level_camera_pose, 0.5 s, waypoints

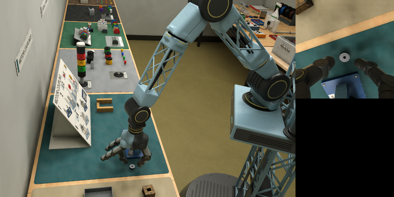R 25 883 837, 1 100 0, -98 1 19, 39, tips 0 -32 176, 30 125 157, 0 30 178, -30 124 157. Camera 930, 6 55 83, 99 -10 0
R506721459501600500402501519039t500500500i500500500m500500500r500500500

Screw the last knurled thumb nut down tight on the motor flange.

R506727459501600500402501519036t500501501i500501499m500499500r500500501
